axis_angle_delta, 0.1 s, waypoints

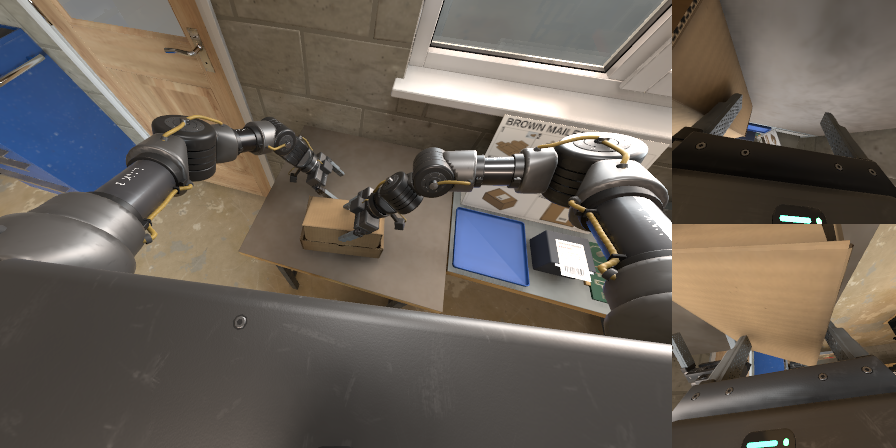R 439 21 121, 2 57 -82, -100 2 -1, 96. L 612 64 56, -1 -67 -74, 100 -2 0, 108. Base. Camera 113 8 726, 46 6 -88, 13 -99 0

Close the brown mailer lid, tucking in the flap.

right position: -1.1 0.0 -1.6; rotation: 0.64 0.61 -0.48 1.1; gripper: 10.4
left position: 0.0 0.0 -0.1; rotation: -0.17 0.83 0.52 0.1; gripper: 10.8
base: 0.0 0.0 0.0
